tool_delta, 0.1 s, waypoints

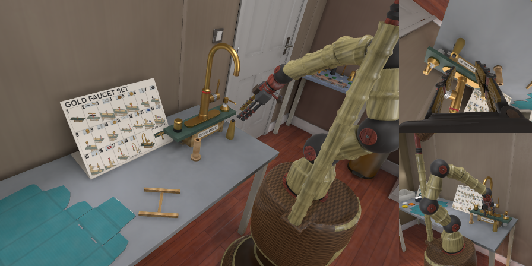R 274 605 1075, -42 87 27, -15 23 -96, 54. Base. Camera 818, 5 57 82, 100 -9 0

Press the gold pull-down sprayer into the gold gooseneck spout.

R529478531495477517500 B500500500
